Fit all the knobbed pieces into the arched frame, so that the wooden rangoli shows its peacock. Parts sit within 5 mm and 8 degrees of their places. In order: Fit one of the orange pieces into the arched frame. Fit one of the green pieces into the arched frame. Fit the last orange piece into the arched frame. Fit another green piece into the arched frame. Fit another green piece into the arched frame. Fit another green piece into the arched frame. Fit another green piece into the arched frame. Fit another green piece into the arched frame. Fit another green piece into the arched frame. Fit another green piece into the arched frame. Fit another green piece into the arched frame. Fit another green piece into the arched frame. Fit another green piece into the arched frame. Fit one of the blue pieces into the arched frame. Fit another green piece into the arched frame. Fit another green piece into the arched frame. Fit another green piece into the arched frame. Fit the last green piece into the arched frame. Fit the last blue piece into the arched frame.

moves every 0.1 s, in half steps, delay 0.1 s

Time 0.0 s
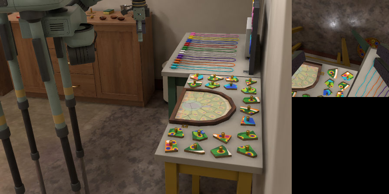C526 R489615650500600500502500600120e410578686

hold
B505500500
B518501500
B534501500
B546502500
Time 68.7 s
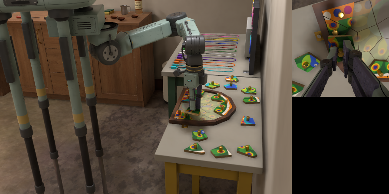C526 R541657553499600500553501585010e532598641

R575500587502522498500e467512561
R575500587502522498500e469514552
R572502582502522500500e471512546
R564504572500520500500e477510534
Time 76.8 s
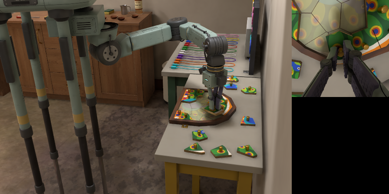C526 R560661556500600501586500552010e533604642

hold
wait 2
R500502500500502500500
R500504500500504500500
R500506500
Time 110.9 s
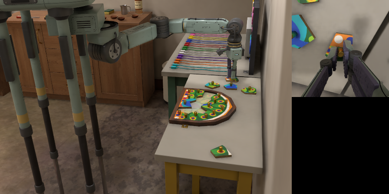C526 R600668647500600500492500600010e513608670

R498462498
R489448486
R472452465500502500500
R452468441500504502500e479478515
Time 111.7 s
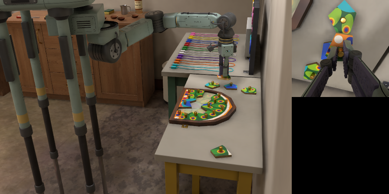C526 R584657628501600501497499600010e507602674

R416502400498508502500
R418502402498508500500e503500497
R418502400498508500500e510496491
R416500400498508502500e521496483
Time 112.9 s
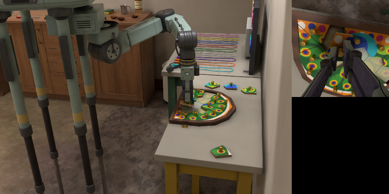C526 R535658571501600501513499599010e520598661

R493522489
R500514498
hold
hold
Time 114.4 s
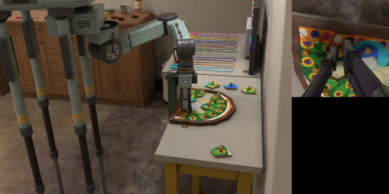C526 R533665569500600500513500599010e523602659

hold
hold
R500500500500500500514
hold
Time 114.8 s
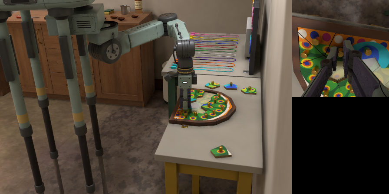C526 R533665569500600500513500599011e523603659

hold
hold
hold
hold
R500488500
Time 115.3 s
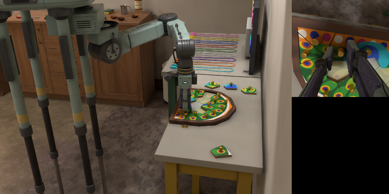C526 R533665569500600500513500599024e523603659

R500466500
R504458509e491472504
R516468525500498500500e481478517
R534482550500494500500
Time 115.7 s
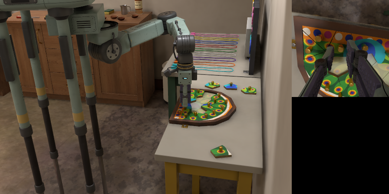C526 R533660569500600500514500599024e522599659

R551494579500490500500
R564498600500486500500
R568500610500486500500e438510559
R568500610502486500500e445506547
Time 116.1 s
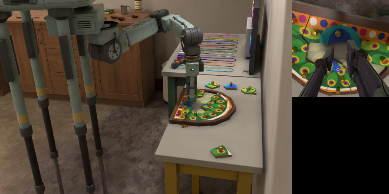C526 R543658585500600500507500600024e512600670

R570500609502486500500e450504540
R571500611502486500500e460508530
R571502613502486498500e465508525
R567504606502488498500e475502516
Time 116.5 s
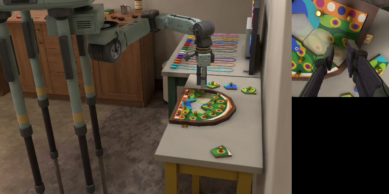C526 R558658608499600500496500600024e502602678

R561510597502488500500e486504509
R548514575502490500500e491506506
R534518550
R518516525502496498500
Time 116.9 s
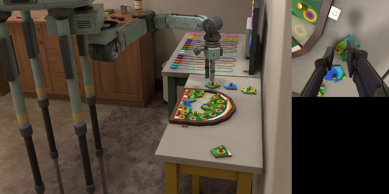C526 R570659628499600500488500599024e498604681

hold
R500502502
R500500500500500500500
hold
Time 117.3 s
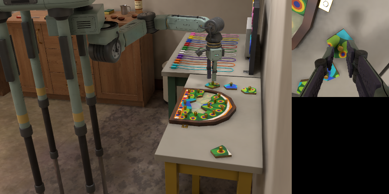C526 R573661632500600500486500599024e497605681

hold
R502514498
R502528498
R502532498
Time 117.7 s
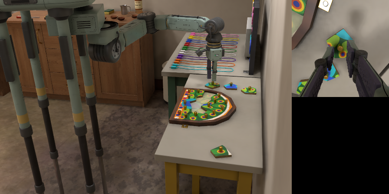C526 R573662632500600500486500599024e497605681

R500524498
R500512500
hold
hold
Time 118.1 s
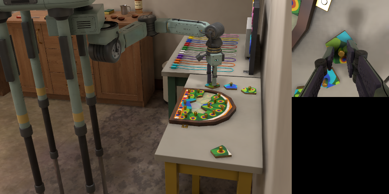C526 R573667631500600500486500599024e498608681

hold
R500500500500500500476
hold
hold
hold
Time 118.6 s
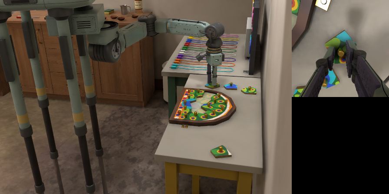C526 R573668631500600500486500599017e498608681

hold
hold
R500486498
R500462498500502500500
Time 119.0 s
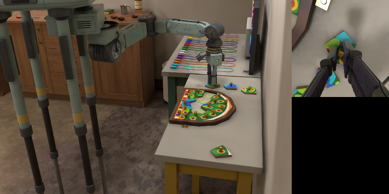C526 R573668631500600500486500599010e498608681

R493448485500506500500e505470495
R485452462500514500500e505470495
R475466434500526500500e516480488
R463486412500534500500e527494482
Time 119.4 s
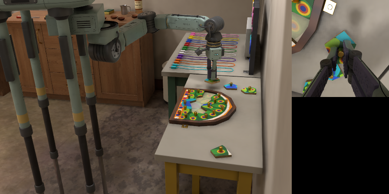C526 R571658626501600500494500600010e499603680

R458496397500538502500e535496475
R456500389498542502500e542498470
R456500391498542500500e545498465
R455500393498542500500e548502460
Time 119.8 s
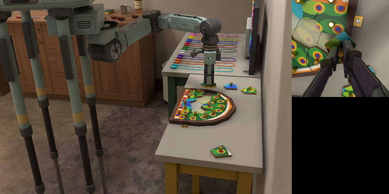C526 R562657604500600500522500597010e508602674

R455500391500542500500e553500453
R456502389500542500500e557496444
R457500395498540500500
R460500407498536500500
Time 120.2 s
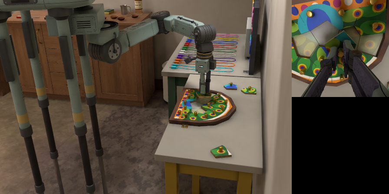C526 R554657584500600501548499588010e516601666

R468508425498530500500
R480520449500520500500
R490526476500510500500
R496522491
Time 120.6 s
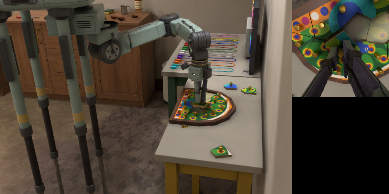C526 R547660567500600501566499575010e526603654

R500514498498500500500
hold
R502502502
Re500492498
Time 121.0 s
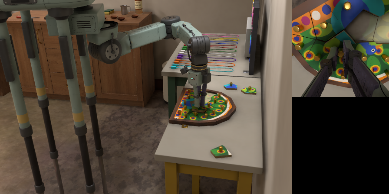C526 R546662567500600500567500574010e526605655

hold
hold
hold
R498500500
R498504502500502500500
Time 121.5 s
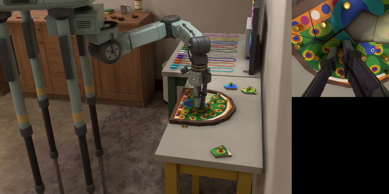C526 R547662567500600500567500575010e526604655

R498506502
R500508500500502500500
R500510500
R500510498
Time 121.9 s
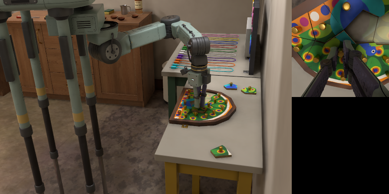C526 R546663567500600500568500574010e526605655

R500508498
R500506498
R500506498
hold
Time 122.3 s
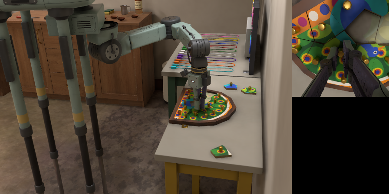C526 R546665567500600500568500574010e526606655

hold
hold
R500500500500500500514
hold
hold
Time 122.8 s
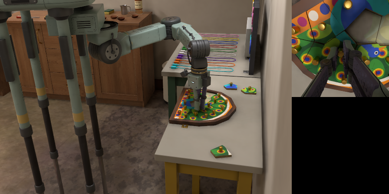C526 R546666566500600500568500574011e526606655

hold
hold
hold
R500488500
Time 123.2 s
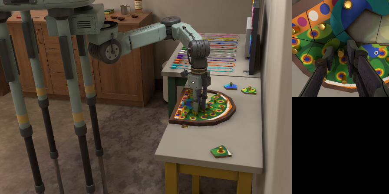C526 R546666566500600500568500574024e526606655

R500466500
R500456492
R504466472
R507484441500498500500e531482446
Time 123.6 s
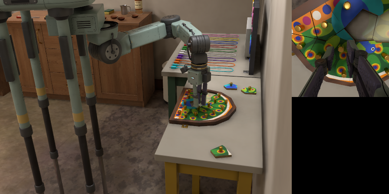C526 R546660566500600500568500574024e526603654

R512494409500496500500e544486416
R515498386500496500500e549488392
R515500378500496500500
R515500376500494500500
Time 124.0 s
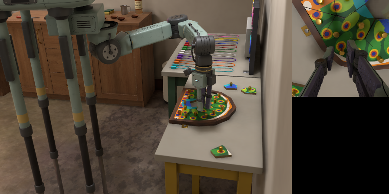C526 R549658548500600500566500575024e535600637

R516500373e527500377
R516500373498496498500e517496377
R516500371498494498500e508498375
R516504381500494498500e499504381
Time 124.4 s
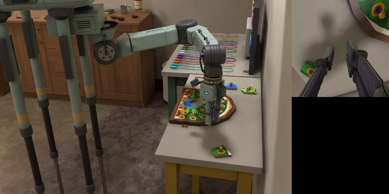C526 R552657521499600501564500577024e541600611

R514510390500496498500e492508393
R512516409498496498500e490514410
R509520442e492514446
R505516470e495508477
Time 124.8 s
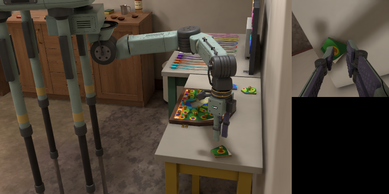C526 R555659499499600501561500579024e540602587

hold
hold
R500500502
hold
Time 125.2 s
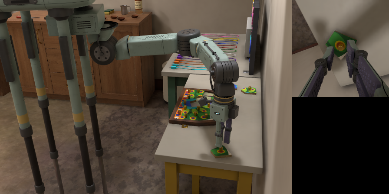C526 R555661495500600500560500580024e539603584

R500510500
R500524500
R500532500
R502530500
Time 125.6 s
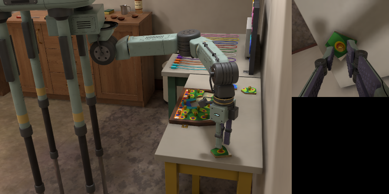C526 R555663495500600500560500580024e539604584

R500518500
hold
R500502500
hold
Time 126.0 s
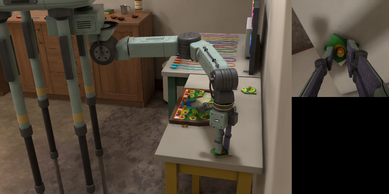C526 R555668495500600500560500580024e539606584

hold
R500500500500500500476
hold
hold
hold
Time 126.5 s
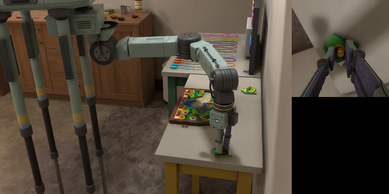C526 R555668495500600500560500580014e539606584

hold
hold
R500486500
R500462502
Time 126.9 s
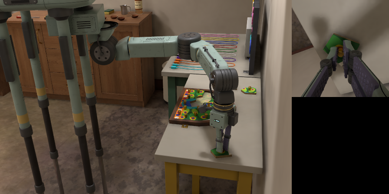C526 R555668495500600500560500580010e539606584

R502448518500496500500
R503452547500492500500e506466544
R506466581500486500500
R509484611500480500500
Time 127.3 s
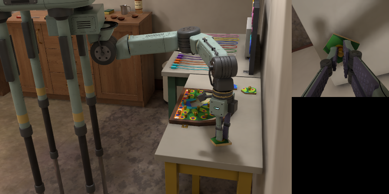C526 R556658501501600500557500582010e540601588

R512496631500476502500e504496624
R510500635500474502500e494494627
R511500637502474502500e484494627
R510502635502476502500e475498623
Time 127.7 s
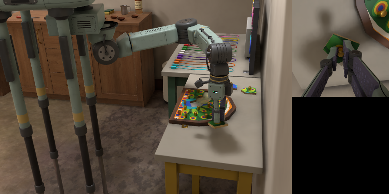C526 R558657528501600499542501591010e540599614

R511502639502474502500e465500625
R510500633500474502500e459502614
R512500633500476502500e450504612
R511500637500476502500e442502606
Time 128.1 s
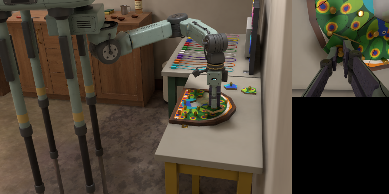C526 R560657557501600499524500597010e533599640

R511500637502474502500e435500601
R511500635502474502500e431498592
R511502629502476500500e431502582
R510502617500478500500e434502569
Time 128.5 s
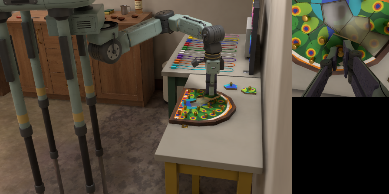C526 R562657586500600500506500600010e520600662

R506508591500484500500e450510549
R506520562502488500500e468512530
R503526532e483512516
R502522510
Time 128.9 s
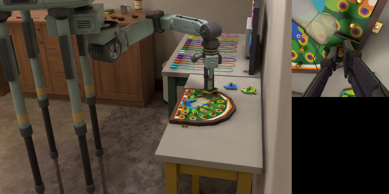C526 R564660603500600500495500600010e508602674

R500514502500500500500
R500506498
hold
hold
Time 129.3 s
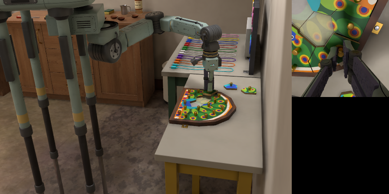C526 R564662603500600500495500600009e507603674

R500500500
R500502500
R500504500500502500500
R500506498500504500500
R500508498
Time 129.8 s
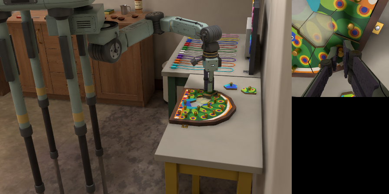C526 R564663603500600500496500600009e508604674

R500510500
R500510502
R500508502
R502506500
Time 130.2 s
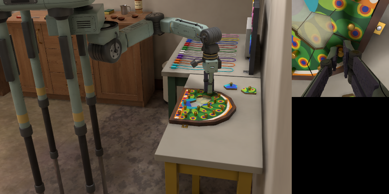C526 R564665603500600500497500600009e508605674

R502506500
hold
hold
hold
R500500500500500500514
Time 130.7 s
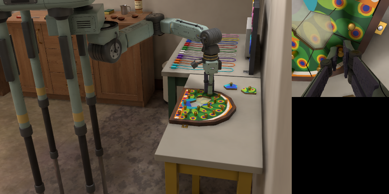C526 R564666603500600500497500600010e508605674

hold
hold
hold
hold
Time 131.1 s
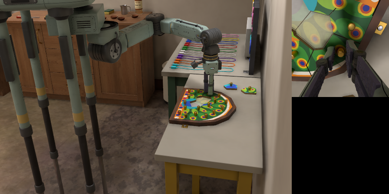C526 R564666603500600500497500600023e508605674

hold
R500488500
R500464500
R511456502
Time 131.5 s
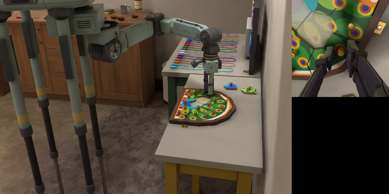C526 R564664603500600500497500600024e508605674

R530466505e511476487
R562484510
R596494517
R620500522e554502449
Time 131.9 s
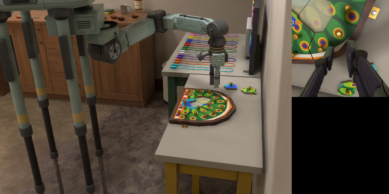C526 R577657605500600500497500600024e513602669

R631500523e561502437
R628502522e560502431
R618512520e554508430
R594516517
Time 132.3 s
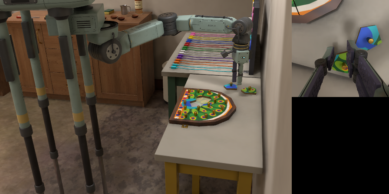C526 R600658610499600500497500600024e522602659

R562518512
R532516507
R513510503
hold
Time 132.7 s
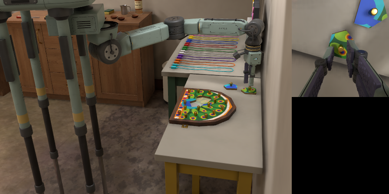C526 R612661612500600500497500600024e530605649

hold
hold
R500514500
R502528500
R502532500
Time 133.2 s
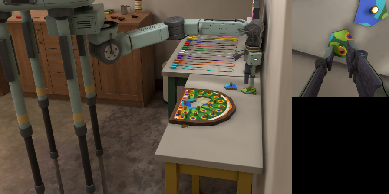C526 R612662612500600500497500600024e529605649

R500526498
hold
R500504500
hold
